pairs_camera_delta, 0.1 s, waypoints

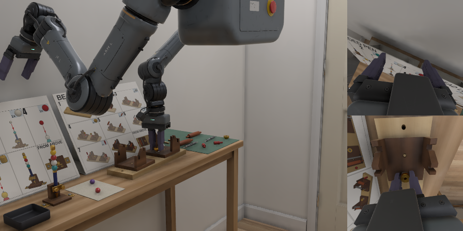R -62 116 1526, 2 98 20, 91 6 -40, 23. L -504 -129 1300, -49 82 30, 38 -11 92, 94. Base. Camera 464, -2 -98 -20

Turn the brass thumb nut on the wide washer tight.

R: position x=+0 y=+0 z=+0 rotation rx=+0.3 ry=+14.8 rz=+3.0 grip=-22 | L: position x=+1 y=+1 z=+0 | base forward=+0 left=+0 turn_left=+0.0
